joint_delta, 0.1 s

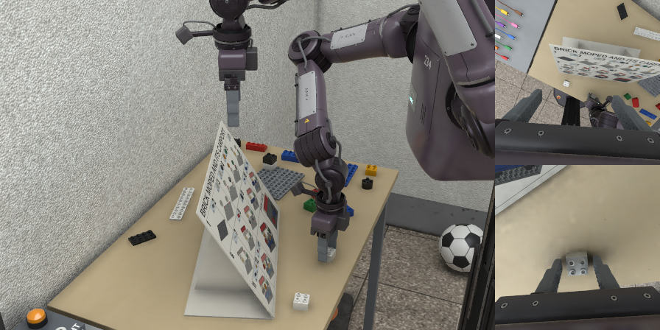R joints 68 36 -116 116 -61 -32 13, 274 -124 21, 0 0 -100, -47 -88 0, 49. L joints 152 -4 -138 90 -35 62 -172, 483 -11 445, 0 0 -100, 0 -100 0, 110. Torso joints 875. Base. Camera 442 1041 902, 2 -87 -48, -100 -1 -1

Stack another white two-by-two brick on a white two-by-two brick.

R500500501500500501500460 B500500500
